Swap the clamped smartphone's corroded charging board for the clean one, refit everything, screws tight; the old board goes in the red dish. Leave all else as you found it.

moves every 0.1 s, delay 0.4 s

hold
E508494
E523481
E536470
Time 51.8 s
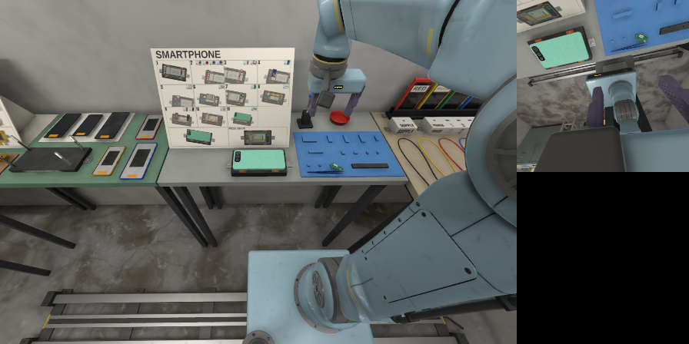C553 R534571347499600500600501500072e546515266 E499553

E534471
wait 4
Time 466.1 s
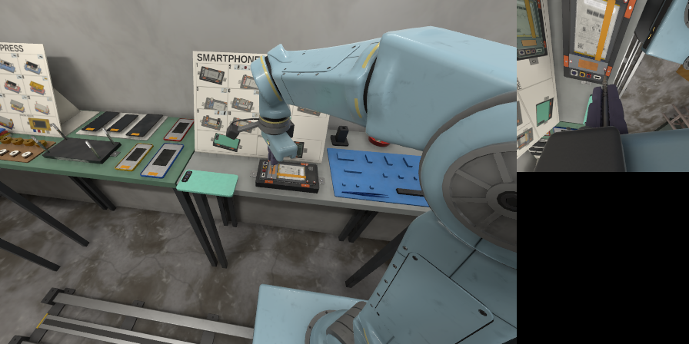C545 R510584343500600500550500413007e543519270 E508546

R500500499500450500500
R500500498500451500500
R499500499500453499500
R501500499500453500500
R501500498500452500500
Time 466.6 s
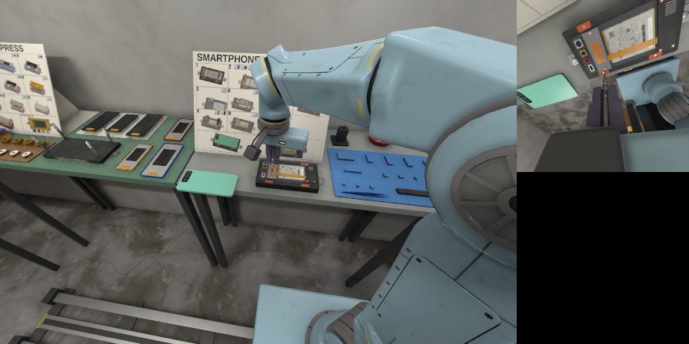C545 R509584342500600501598500481007e543519269 E508546

R501500498500452500500
R501500499500452500500
R501500500499452500500
R501499499500453500500
R501500500500453500500
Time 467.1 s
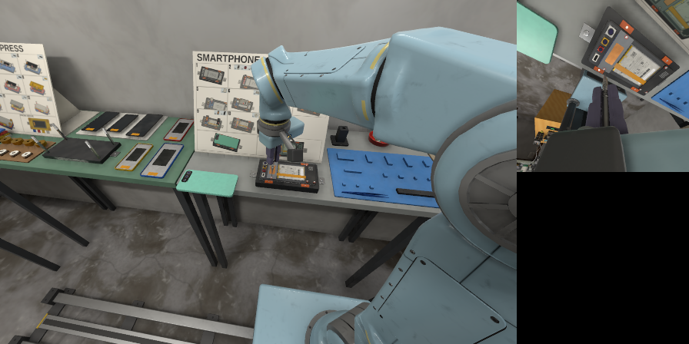C545 R509584341500600501569500572007e544519269 E508546

R502500499500453500500
R502500500500452500500
R501500500500460500500
R500502501499483500500
R500504500500504500500
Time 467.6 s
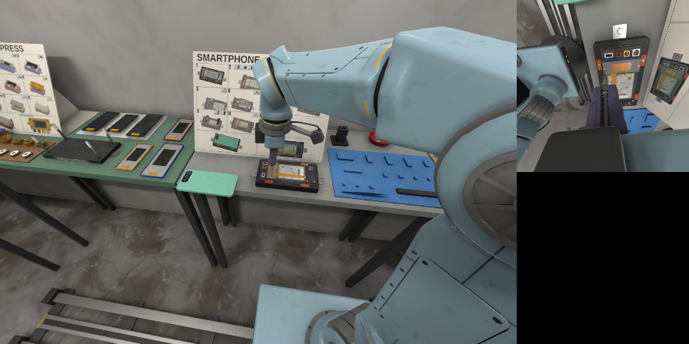C545 R510584341499600500485500599007e545519268 E508546

R500504500500514500500
R500505500500521500500
R499505500500534500500
R499505500500545500500
R499505500500548500500
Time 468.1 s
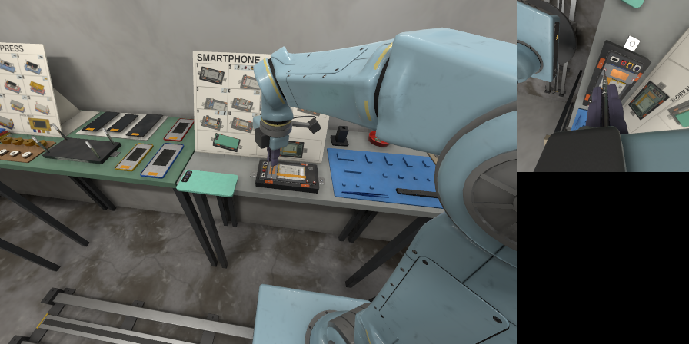C545 R510585341499600500462499592007e545519269 E508546

R498506501500549499500
R498506502499550499500
R499505502499550500500
R499506502500549500500
R500506502500549500500
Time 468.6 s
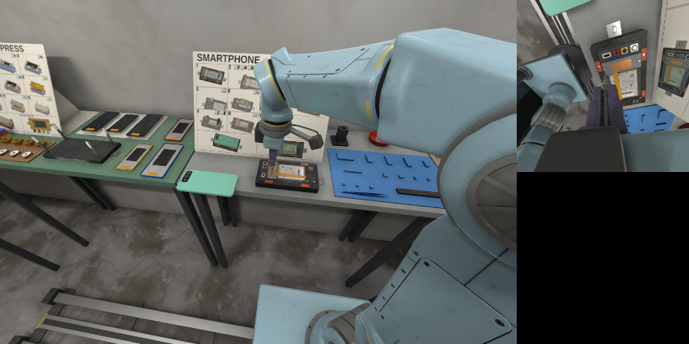C545 R510585341499600501530499596007e545519268 E508546

R500505502500550500500
R500505502500550500500
R500505502500550500500
R500505502500550500500
R501506502500549500500
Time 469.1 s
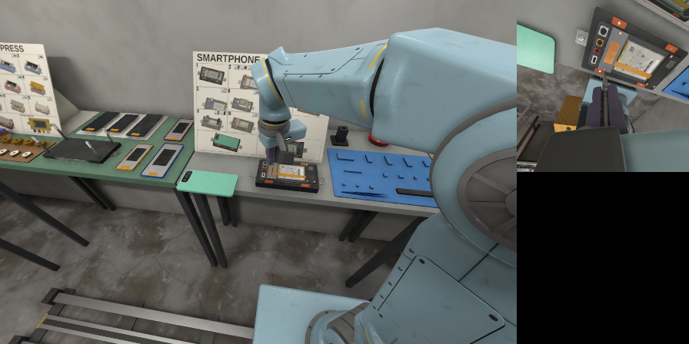C545 R509585342499600501594500534007e544519269 E508546

R501506501500550500500
R501506501500550500500
R501506501500550500500
R501506502499549500500
R501506501499549500500
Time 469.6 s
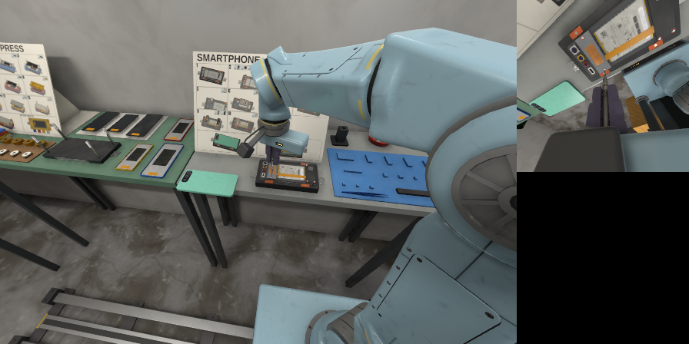C545 R509585343500600501578501437007e544519270 E508546

R502505501500549500500
R502505500501550500500
R501505499501550500500
R501505499501550500500
R501506500500550500500
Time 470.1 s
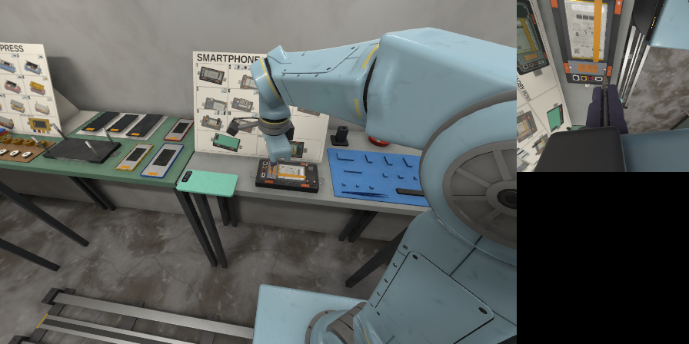C545 R510585343501600500506500400007e543519270 E508546

R501504499500544500500
R501499500500525500500
R500495500500508500500
hold
hold
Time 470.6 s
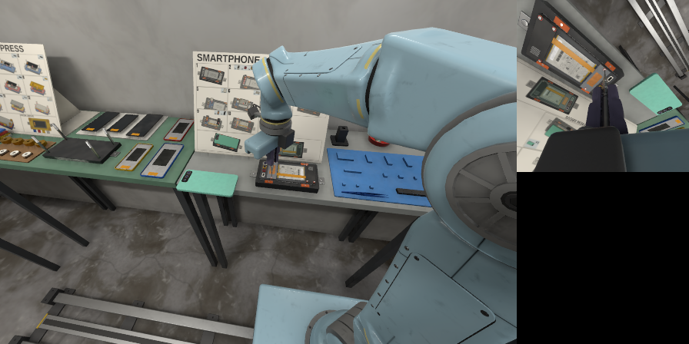C545 R511585343501600499424500435007e543519270 E508546

hold
R500501501500479500500
R500503501500458500500
R499503500500452500500
R498501501499452500500
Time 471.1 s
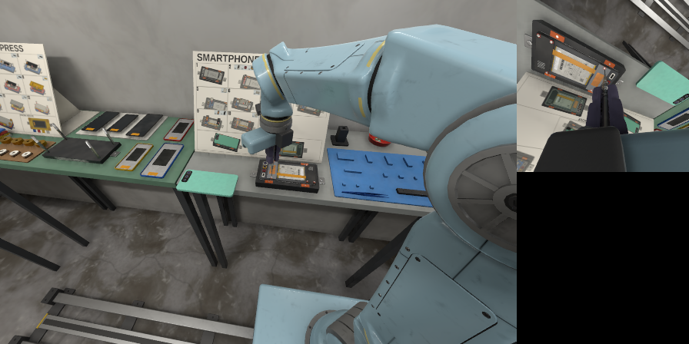C545 R511583342501600499416500446007e543519269 E508546

R499500501499452500500
R499501501499451500500
R499500499500452500500
R499500500500452500500
R499500499500452500500
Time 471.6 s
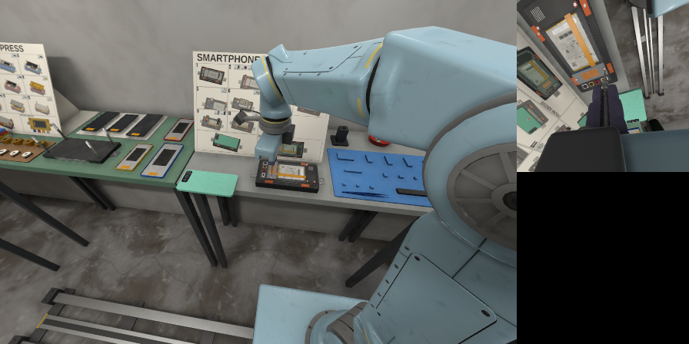C545 R510584343501600500487500401007e543519270 E508546

R498500500499451499500
R498500499500451499500
R499500499500451500500
R499500499499452500500
R500500499499452500500
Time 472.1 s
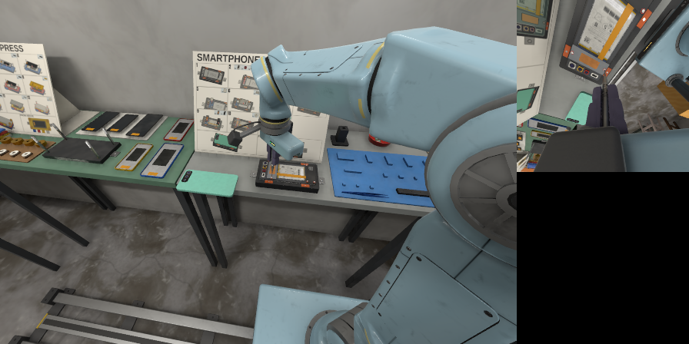C545 R510584343501600500571500429007e544519270 E508546

R500500498500451500500
R500500498500452500500
R500500498500452500500
R501500498500451500500
R501499499500451500500
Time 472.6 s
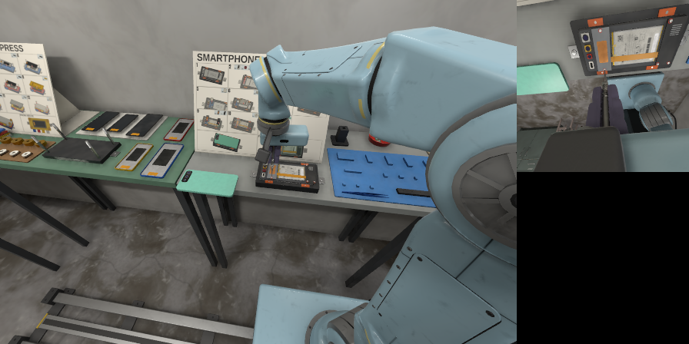C545 R509584342500600501600500505007e544519270 E508546

R501500500500452500500
R501500499500452500500
R502500499499452500500
R502500500499451500500
R502500500500451500500
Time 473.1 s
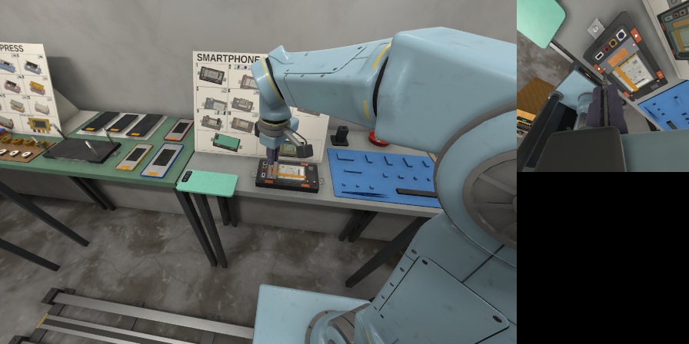C545 R510584341500600501548500588007e545519269 E508546

R501499500500451500500
R501500501500452500500
R501502501500468500500
R500503500500492500500
R500504500500508501500
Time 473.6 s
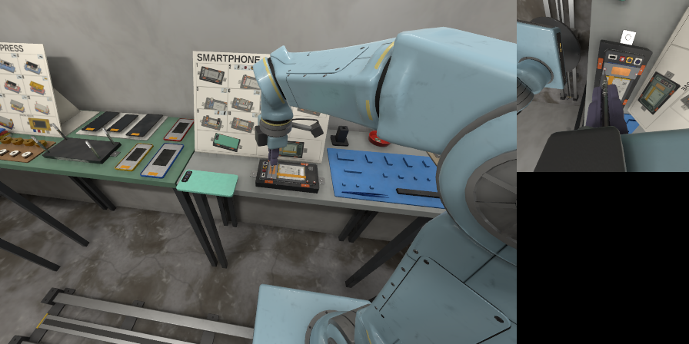C545 R510584341500600500467500594007e545519269 E508546

R500505499500516501500
R499505499500527500500
R498505500499539499500
R498505500499546500500
R498506500500549500500
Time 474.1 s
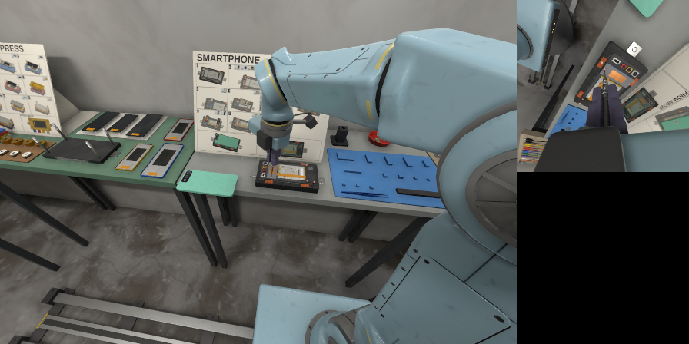C545 R511585341499600501445499583007e545519269 E508546

R498506501500551500500
R498506501500549500500
R498506501500550500500
R499506502500550501500
R499506502500549501500
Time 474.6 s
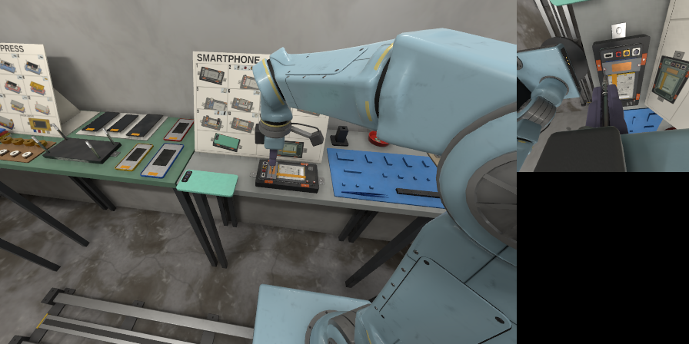C545 R510585341500600501525499597007e545519269 E508546

R499506502500550500500
R499506502500550500500
R500506502500550500500
R500506502500550500500
R500506502500549500500
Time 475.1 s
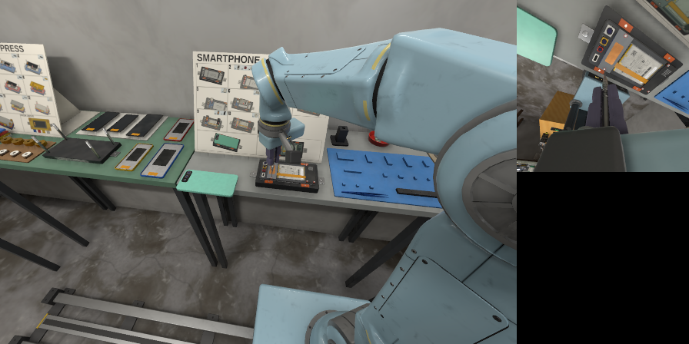C545 R509585342499600501588500547007e545519269 E508546

R501506502500549500500
R501505502500549500500
R501505502500550500500
R502506502500550500500
R502506501500549501500
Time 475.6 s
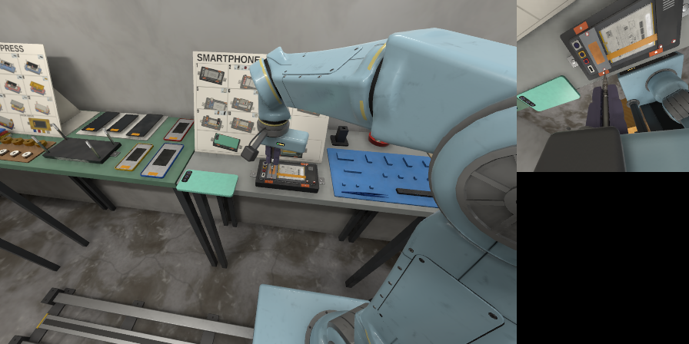C545 R509585342500600501590500457007e544519270 E508546

R502506501500550500500
R502506500500550500500
R502506500500550500500
R502506500500550500500
R502506500499550500500
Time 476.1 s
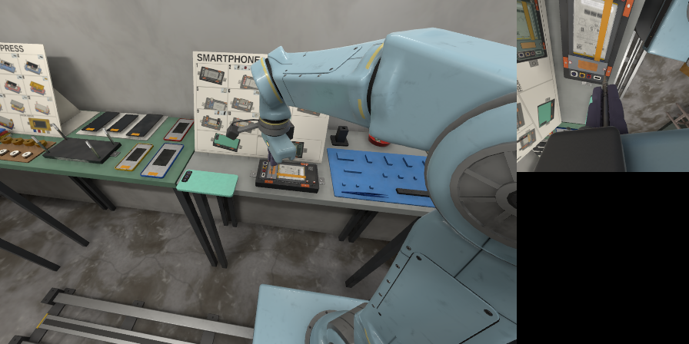C545 R510585343500600501521501402007e544519270 E508546

R502502499500537500500
R500498499500517499500
R500496499
R500497500
R500498500
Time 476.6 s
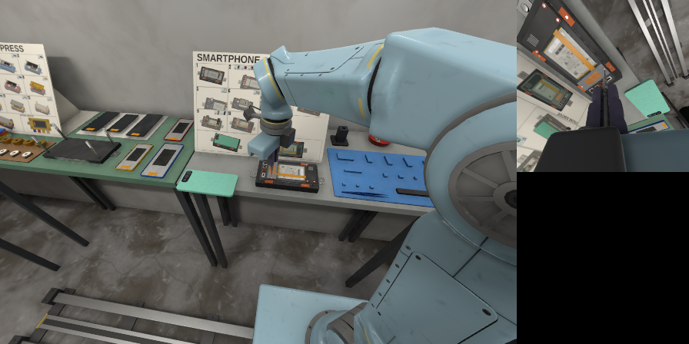C545 R511585343500600500435500424007e544519270 E508546

hold
hold
R500501500500486500500
R499503501500465500500
R499503502499454500500
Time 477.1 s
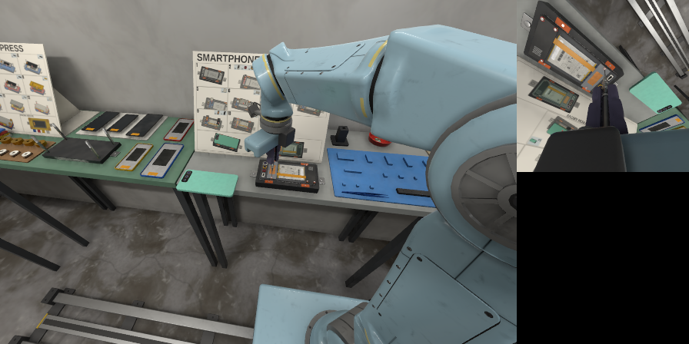C545 R511583342501600500429500429007e544519270 E508546

R499502501499451500500
R499500500500452500500
R499500500500452500500
R499501501499451500500
R499500500499451500500
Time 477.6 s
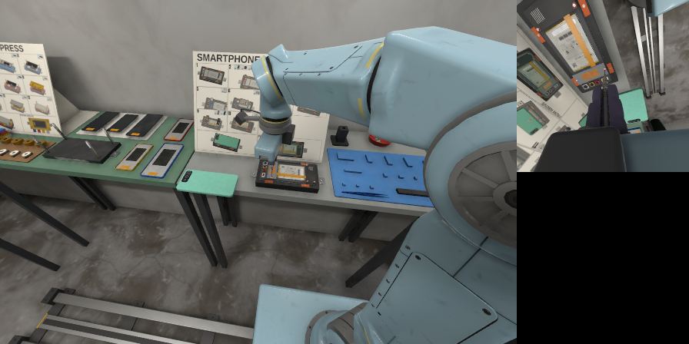C545 R510584343501600500475500403007e544519270 E508546

R498500499500451500500
R499500499500451500500
R499500499500452499500
R499500498500451500500
R499500498500452500500
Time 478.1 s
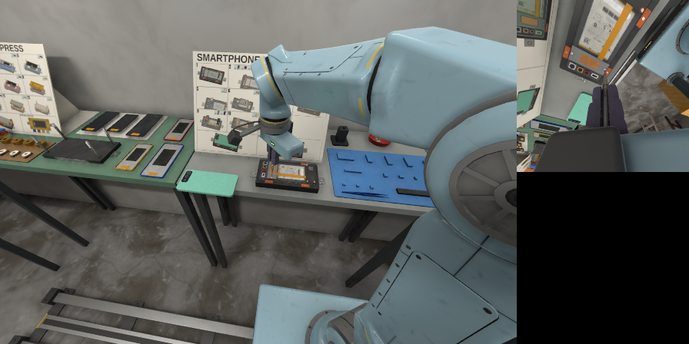C545 R510584343500600501570500428007e544519270 E508546

R500500498500451500500
R500500498500452500500
R501500499500452500500
R501500499500451500500
R501500499500451500500
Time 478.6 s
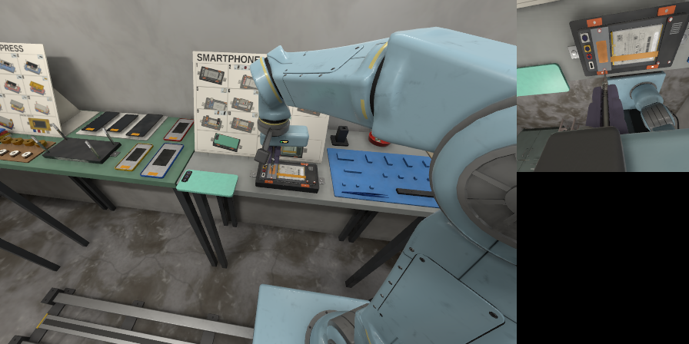C545 R509584342500600501599500512007e545519269 E508546

R501499499500451500500
R502499499500452500500
R502500499500452500500
R501500500500452500500
R501500500500451500500
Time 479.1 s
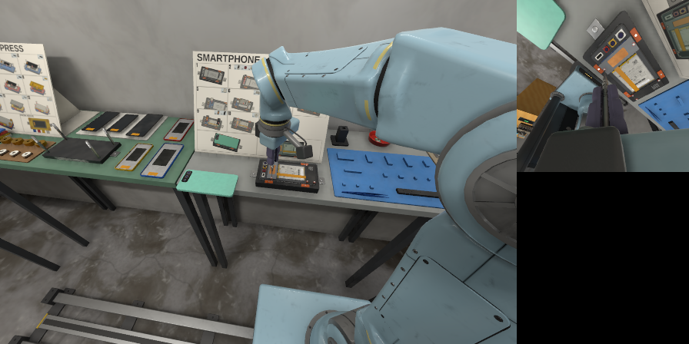C545 R510584341499600501557500582007e545519269 E508546

R502500500500451500500
R501500501499452500500
R501501501499464500500
R500503500500487500500
R500504499501506500500
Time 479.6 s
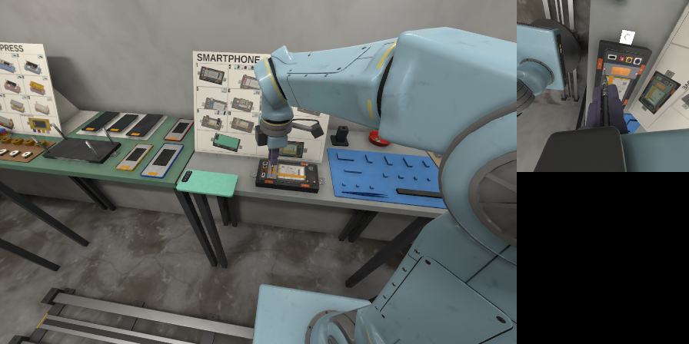C545 R510584341499600500460499592007e545519269 E508546

R499505500500515500500
R499505500499524500500
R499506500500536500500
R499506500500545500500
R498506500500550500500
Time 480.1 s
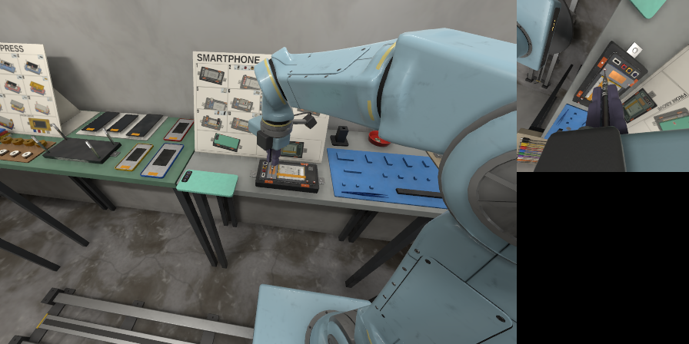C545 R510585341499600500442499582007e545519269 E508546

R498506500500551500500
R498506501500550500500
R498506502499549500500
R499506502499549500500
R499506502500550500500
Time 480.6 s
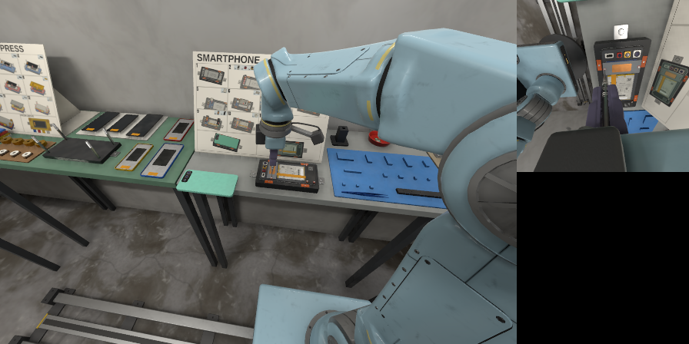C545 R510585341499600501520499598007e545519269 E508546

R499506502500550500500
R499506502500550500500
R500506502500550500500
R500506502500550500500
R500506502500550500500
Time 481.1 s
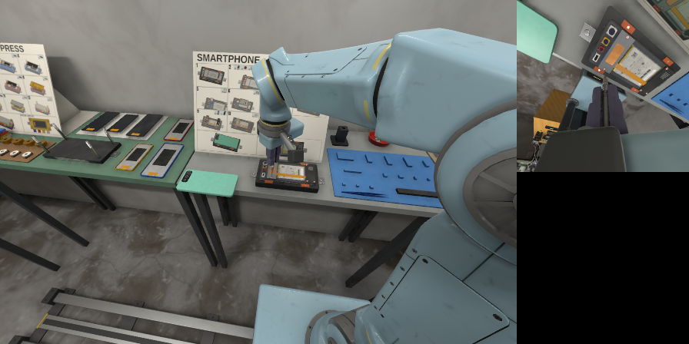C545 R509585342499600501586500552007e545519269 E508546

R500506502500550500500
R501506502500550500500
R501506502500550500500
R501506502500549500500
R501506501500550500500
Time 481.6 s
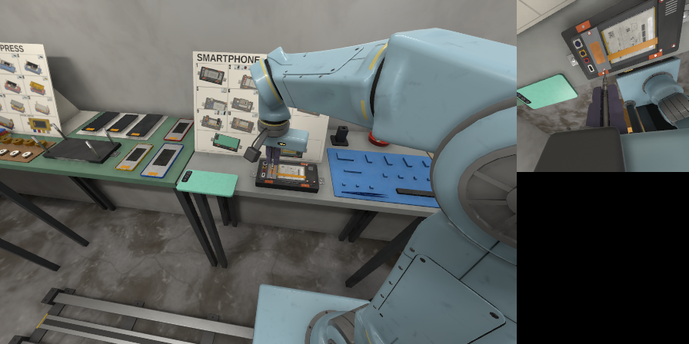C545 R509585342500600501589500454007e544519270 E508546

R502506501500550501500
R502506501500549501500
R501506500500549500500
R501506500500549500500
R501506500500550500500
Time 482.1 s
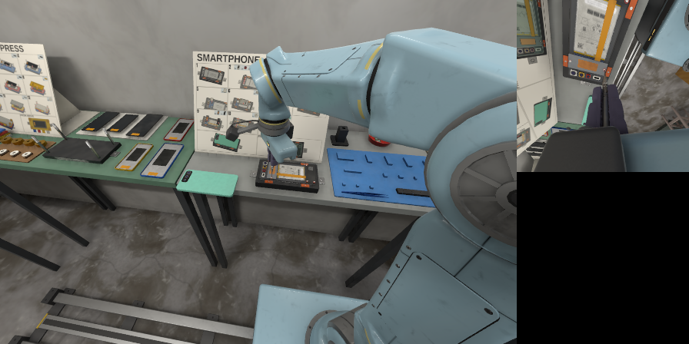C545 R510585343501600501516500401007e544519270 E508546

R501503500500541500500
R501498499501521501500
R500495499
hold
R500499501
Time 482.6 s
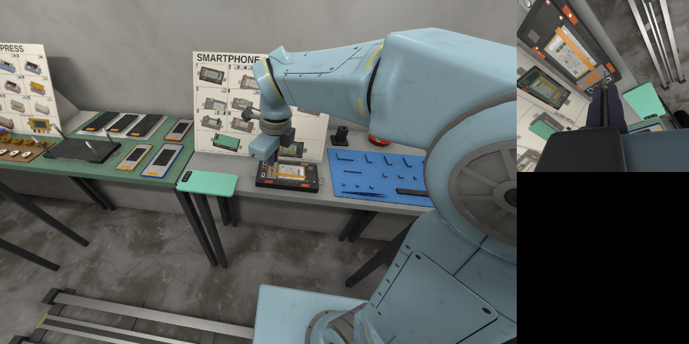C545 R511585343501600499435500424007e544519270 E508546

hold
hold
R499502501499479499500
R498503501499458499500
R499503501499451500500
R499501501499450500500
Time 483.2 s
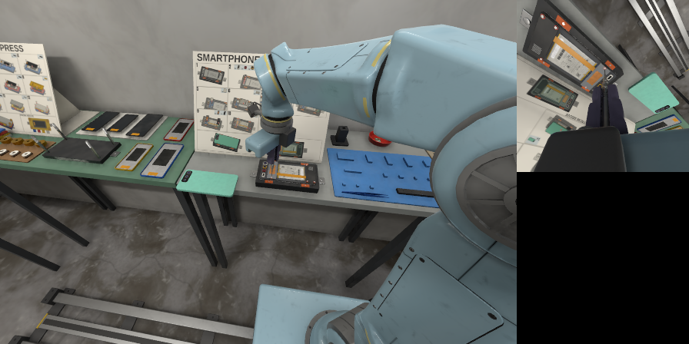C545 R511583342500600500431500427007e544519269 E508546

R499501500500451500500
R498500499500450500500
R499500499500451500500
R499500501499450500500
R499500499500450500500
